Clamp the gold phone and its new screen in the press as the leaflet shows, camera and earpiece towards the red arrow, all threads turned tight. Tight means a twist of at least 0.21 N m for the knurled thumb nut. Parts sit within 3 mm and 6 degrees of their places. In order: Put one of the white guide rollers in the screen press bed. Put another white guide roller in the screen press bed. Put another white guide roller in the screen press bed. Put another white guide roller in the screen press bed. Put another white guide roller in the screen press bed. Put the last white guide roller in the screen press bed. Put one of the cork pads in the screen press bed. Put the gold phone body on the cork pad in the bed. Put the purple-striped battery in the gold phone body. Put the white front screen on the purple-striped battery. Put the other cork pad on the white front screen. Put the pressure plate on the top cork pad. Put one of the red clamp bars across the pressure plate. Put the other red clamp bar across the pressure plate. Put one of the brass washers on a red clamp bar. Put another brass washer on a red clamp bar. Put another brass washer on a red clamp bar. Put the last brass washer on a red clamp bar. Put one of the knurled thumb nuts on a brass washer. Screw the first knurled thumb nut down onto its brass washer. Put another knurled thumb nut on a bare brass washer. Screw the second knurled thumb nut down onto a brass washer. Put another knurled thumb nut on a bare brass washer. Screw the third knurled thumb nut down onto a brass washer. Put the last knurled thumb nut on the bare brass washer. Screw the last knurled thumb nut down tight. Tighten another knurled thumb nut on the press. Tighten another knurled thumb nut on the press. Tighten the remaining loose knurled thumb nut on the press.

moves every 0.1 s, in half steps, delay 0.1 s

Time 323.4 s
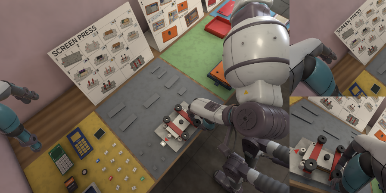C561 R536644299501600499441501581012t522535653i524578655m509555579e579565385 L421580283500600500543500410119t521514652i530370654m506370654e498554172

hold
hold
R500500500500500500500
Rt504528491i504474490
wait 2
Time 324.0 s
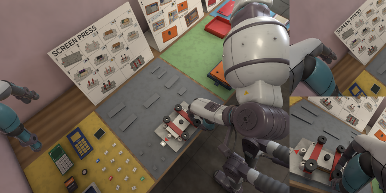C561 R536644299500600499442501581012t521535653i525578655m509555579e579566385 L421580283500600500543500410119t521514652i530370654m506370654e498554172

Rt504526492i503475491
Rt502513497i501488497
Rt500500499i499500500
Rt500499500i500501500
hold
Ri500500499
Rt500499500i500501500
Rt500496500i499506500m500500502
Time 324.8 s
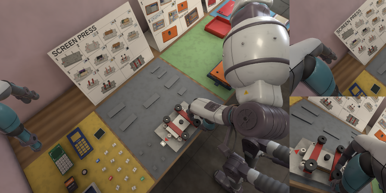C561 R536644299500600499441501581015t521533653i525581655m509555579e579566385 L421580283500600500543500410119t521514652i530370654m506370654e498554172

Rt500493500i498508500m500499507
Rt500495500m500500507
Rt501499500i499502500m500500507
R500500502500492500500i499500500m500500507e508482503
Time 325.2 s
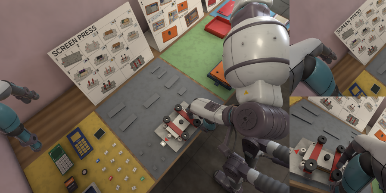C561 R536644299500600499442501581025t521527653i523588655m509555585e579566385 L421580283500600500543500410119t521514652i530370654m506370654e498554172

R502500502502482498500t500501500m500499506e512470505
R504498502500466500500
R502498500498448500500m499500502e541488541
R502502502498432500500
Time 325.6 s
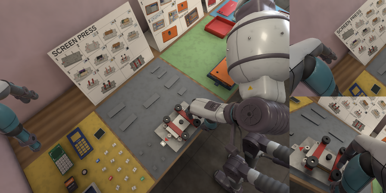C561 R536644299501600500428501569023t521528653i522588655m509554592e582561387 L421580283500600500543500410119t521514652i530370654m506370654e498553172

R500498502498422500500e569496565
R500498500498418502500
R502498500498416502500e580512570
R500498500496416502500
